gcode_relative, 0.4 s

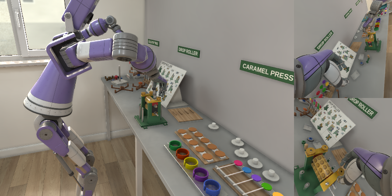R 490 -175 187, 0 -1 -100, 89 46 -1, 34, tips 15 22 124, 24 71 126, 6 71 125, -10 40 66. L 420 351 394, 0 0 -100, -77 64 0, 34, tips 15 -22 124, 24 -71 125, 6 -71 125, -10 -40 66. Base. Camera 42 -1222 592, 32 88 -35, 94 -34 1

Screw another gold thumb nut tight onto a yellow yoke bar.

T1 G91 G1 X1.2 Y-0.7 Z-0.2 A0.0 B-0.3 C26.2 S33.3
